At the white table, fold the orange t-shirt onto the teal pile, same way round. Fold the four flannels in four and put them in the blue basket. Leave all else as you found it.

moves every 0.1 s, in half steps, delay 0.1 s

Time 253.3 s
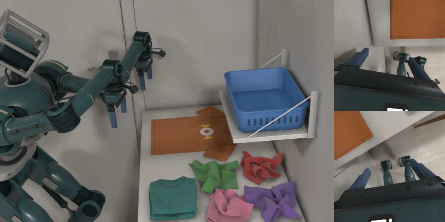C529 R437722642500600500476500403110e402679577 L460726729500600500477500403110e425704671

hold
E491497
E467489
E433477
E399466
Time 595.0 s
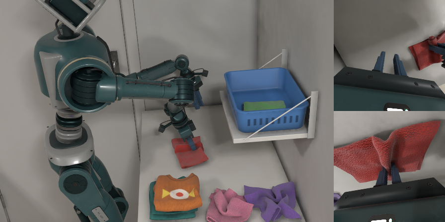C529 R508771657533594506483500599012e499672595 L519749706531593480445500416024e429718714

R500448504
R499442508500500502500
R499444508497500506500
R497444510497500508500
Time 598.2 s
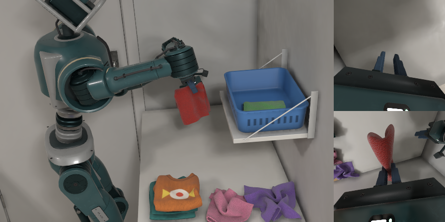C529 R512696647535590525489477597011e498631558 L519749706531593480445500416024e429718714

R513410465518504498500
R511412469518500502500
R509410471518500506500e469486439
R507410470517498508500e468486447
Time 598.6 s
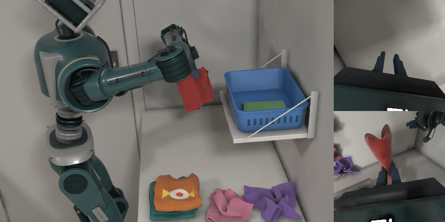C529 R515677640537586535491465593011e492628544 L519749706531593480445500416024e429718714

R506408472517498510500
R506406472517498510500
R506408472517498510500
R506408472517498510500
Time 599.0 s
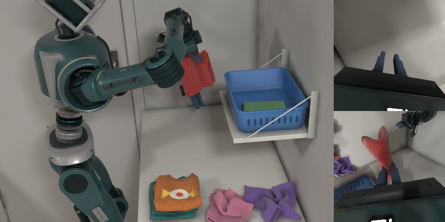C529 R516657634531583546493454588011e487627536 L519749706531593480445500416024e429717714

R507408470519498512500e478496472
R509412467521498512500e480498474
R515422461525498512500e481508470
R526438456525500510500
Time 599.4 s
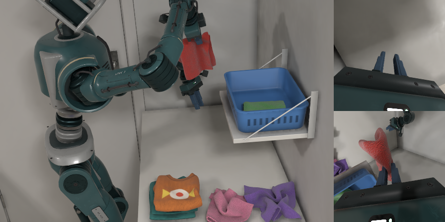C529 R518639628524578558496441581011e483627530 L519749706531593480445500416024e429717714

R553460450516508497500
R577480450505514486500
R592490458502516482500
R595492466499516484500
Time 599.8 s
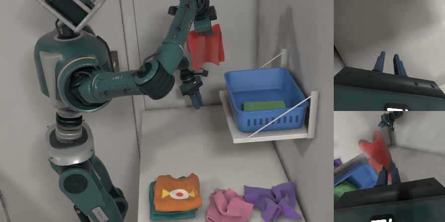C529 R530631618529571564498434575010e481630527 L519749706531593480445500416024e429717714

R597496470499514486500e509498513
R597496472499512486500e511496515
R599496474499512486500e514498519
R596498476499512488500e520498526
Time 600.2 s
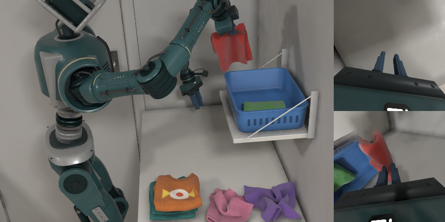C529 R550630612542568561498434575010e484630530 L519749706531593480445500416024e429718714

R578500481501508490500e516500521
R555498487501506492500
R529498492
hold
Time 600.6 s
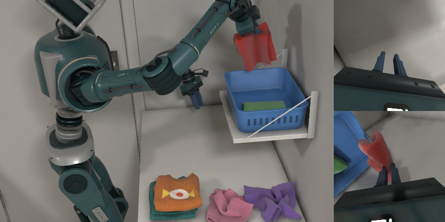C529 R565630608549565558498434575010e487630534 L519749706531593480445500416024e429718714

hold
R500500500
hold
hold
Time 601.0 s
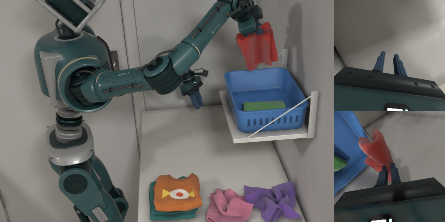C529 R566630608550565558498434575010e487630534 L519749706531593480445500416024e429718714

hold
hold
hold
hold
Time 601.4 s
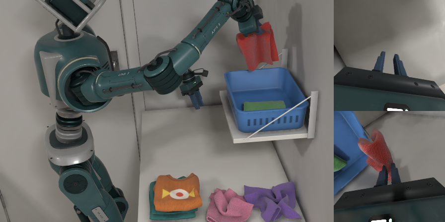C529 R565630608550565558498434575010e487630534 L519749706531593480445500416024e429718714

hold
hold
hold
hold
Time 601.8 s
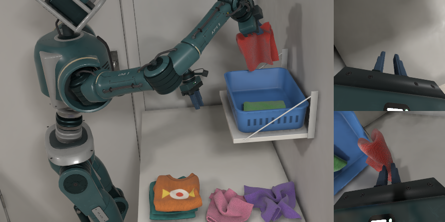C529 R565630608550565558498434575010e487630534 L519749706531593480445500416024e429718714

R502510500502498502500
R506520503502496504500
R510536501503492508500
R510546501503490512500
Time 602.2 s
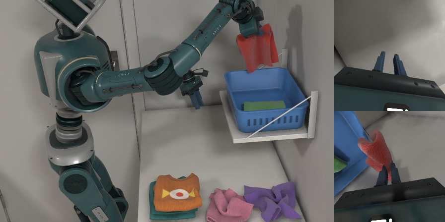C529 R566633608547565559498434575010e488631535 L519749706531593480445500416024e429718714

R510552501503488514500
R508550503503488512500
R504550500505488512500
R502552498505488512500
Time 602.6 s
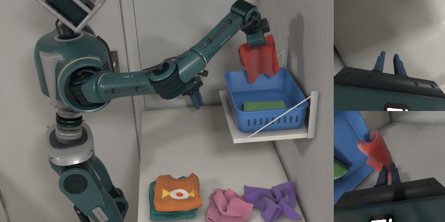C529 R568643608535568564498432573010e490637536 L519749706531593480445500416024e429718714

R501550494505492510500e502518496
R501548490505496506500
R499546486504496502500
R500548482504496502500
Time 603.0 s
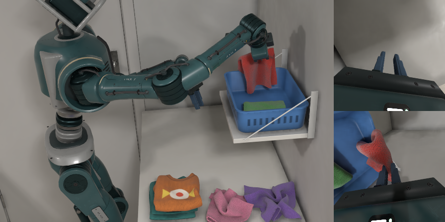C529 R568654607528568568499429571010e490641535 L519749706531593480445500416024e429718714

R502548478500498504500
R502544476498498504500
R500536478496498502500
R499524484
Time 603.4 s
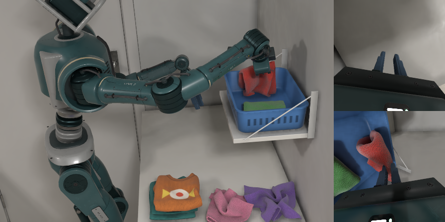C529 R568664602525569568498430571010e490645532 L519749706531593480445500416024e429718714

R501512490498500500500
hold
hold
hold
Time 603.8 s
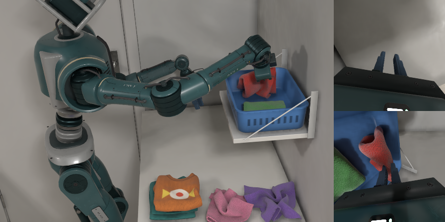C529 R568666601525569568498431572010e489646532 L519749706531593480445500416024e429718714

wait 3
R499504494498498502500
R499510486496498502500
R500518476492498501500
R501524468490498501500
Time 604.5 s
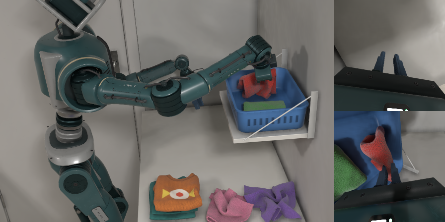C529 R568667598523572566498433574010e489646532 L519749706531593480445500416024e429718714

R501526466488498501500
R501528466486498503500e496494498
R501526464484500503500
R501524464482500502500
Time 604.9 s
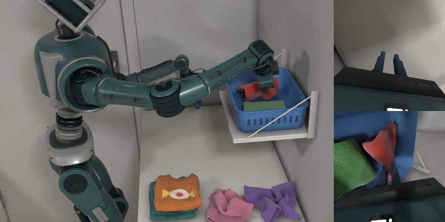C529 R569673591522578559498440580010e489645531 L519749706531593480445500416024e429718714

R501530470478498502500
R500534478474498502500
R499528488476500500500
R500520496480500498500
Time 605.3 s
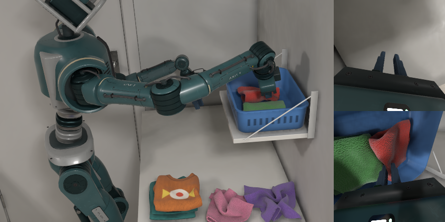C529 R569679586521587546498454589010e489645532 L519749706531593480445500416024e429718714

R500510498
hold
R500502498
hold
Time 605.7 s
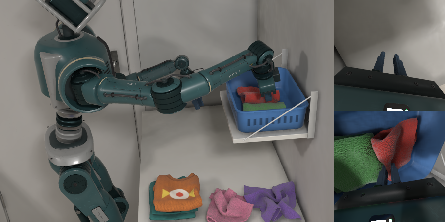C529 R569680586521588542497458591010e489645532 L519749706531593480445500416024e429718714

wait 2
R500502502
R499502506
R499504510
R499504512
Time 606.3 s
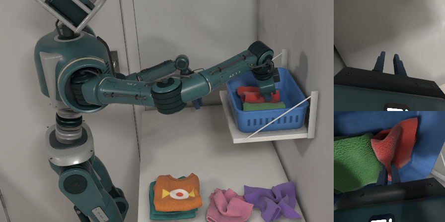C529 R568681587521588542497458591010e490645533 L519749706531593480445500416024e429718714

R499504512
R501504514
R501504512
R499502508
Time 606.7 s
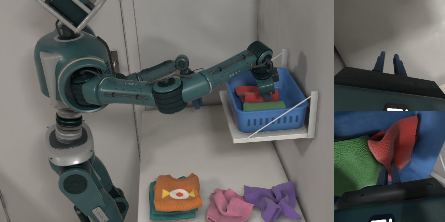C529 R569682589521588542497458591010e490645534 L519749706531593480445500416024e429718714

hold
R500500502
hold
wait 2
R500500498500500500524
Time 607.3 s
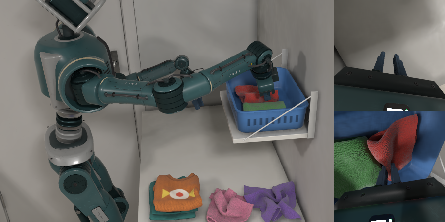C529 R568682590521588542497458591010e490645534 L519749706531593480445500416024e429718714

R500498496
hold
hold
hold
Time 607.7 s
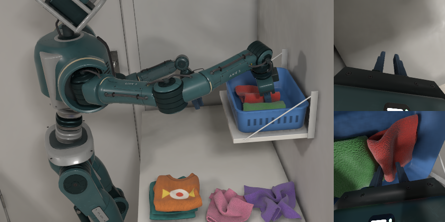C529 R568682589521588542497458591034e490645534 L519749706531593480445500416024e429718714

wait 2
R499490494
R497476488498500500500
R495458484
R493448485496500500500e494470499
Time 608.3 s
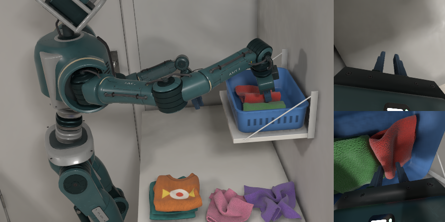C529 R568677587521589541497458591034e490643533 L519749706531593480445500416024e429718714

R489444487486502497500
R487442491477502492500
R484442495471502489500
R482444496471502489500
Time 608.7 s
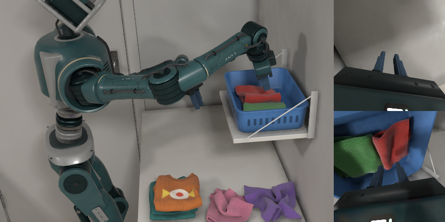C529 R566665585526592529497471596034e489636534 L519749706531593480445500416024e429718714

R478444498471504491500
R476448500473504492500
R478458502479502492500
R484470503484500495500
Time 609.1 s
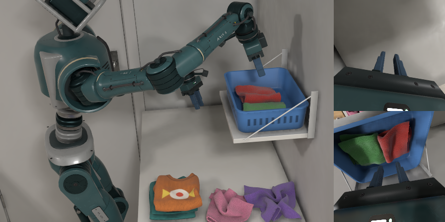C529 R561654585533594510498490599034e488629536 L519749706531593480445500416024e429718714

R492484501492500497500
hold
hold
R500500498502508500512
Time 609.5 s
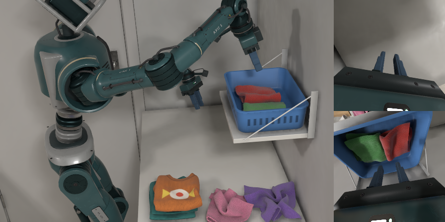C529 R560652585534594507497493600034e488628536 L519749706531593480445500416024e429718714

R500502498504516500500
R502504496508526501500
R503504494510532501500e498496498
R503504494512536501500
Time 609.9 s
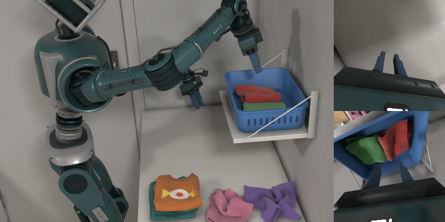C529 R560653584535594506514489598046e487628536 L519749706531593480445500416024e429718714

R503502494512538501500
R505504494512538501500
R505504494512536501500
R505506494512536501500
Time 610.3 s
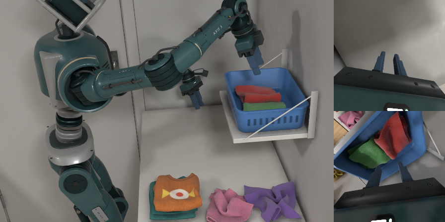C529 R561654583535593504543480588046e487628536 L519749706531593480445500416024e429718714

R505506494512536501500
R505506494512538501500e498496500
R505506492512538501500
R505504492512536501500
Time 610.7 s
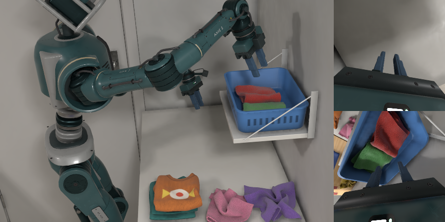C529 R562655582536593503562474574046e487628536 L519749706531593480445500416024e429718714

R505506492512536501500
R505506492512538501500
R505506492512536501500
R505506494512536501500
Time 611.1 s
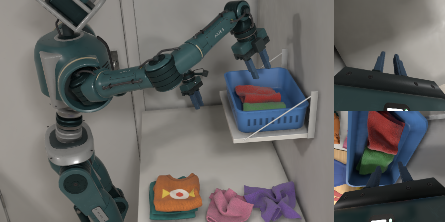C529 R563656581536593501580469552046e487629536 L519749706531593480445500416024e429718714

R507506493514536501500
R507508493514536499500
R507508493514536499500e498498498
R507508493514536501500
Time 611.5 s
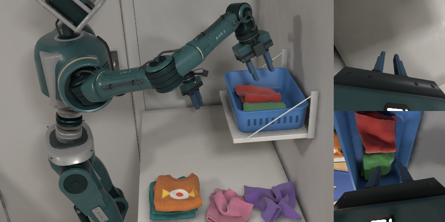C529 R564658579536593501590465526046e487629535 L519749706531593480445500416024e429718714

R509506493514536501500
R509510493514534499500
R509510493514536499500
R509508491514536501500
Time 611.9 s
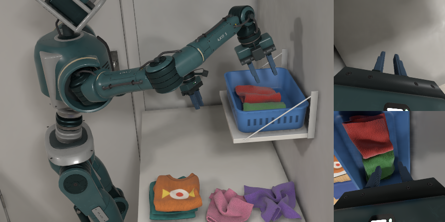C529 R566659577536593501593464499046e488630535 L519749706531593480445500416024e429718714

R509508493514536501500
R509510493514536501500
R509510493514536499500
R509510493514536499500
